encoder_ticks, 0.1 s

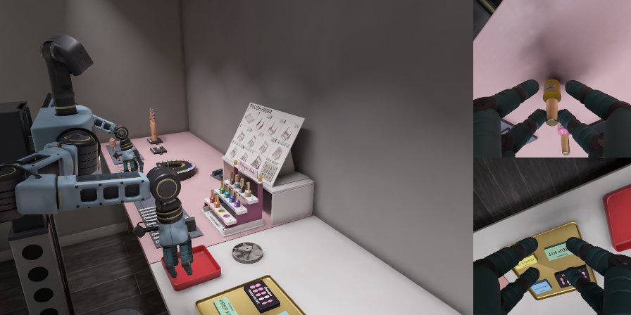R joints 82 126 -87 127 -91 77 112, 264 -504 941, 12 -4 -99, 34 94 0, 28, tips 19 -22 131, 19 22 131, -19 22 131, -19 -22 131. L joints 70 114 -102 120 -88 47 51, 294 455 824, 21 -17 -96, 64 77 0, 26, tips 18 21 131, 19 -21 131, -19 -13 132, -19 13 132. Torso joints 682. Base. Camera 108 -1176 1458, 39 86 -33, 91 -42 -1
2980,3478,1053,3498,1007,2927,3321,28,19,-22,131,19,22,131,-19,22,131,-19,-22,131,2849,3347,883,3414,1048,2585,2631,26,18,21,131,19,-21,131,-19,-13,132,-19,13,132,682,0,0,2048

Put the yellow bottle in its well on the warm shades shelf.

2980,3478,1053,3497,1007,2926,3321,28,19,-22,131,19,22,131,-19,22,132,-19,-21,132,2881,3322,933,3454,1020,2652,2746,26,18,21,131,19,-21,131,-19,-6,130,-19,6,130,682,0,0,2048
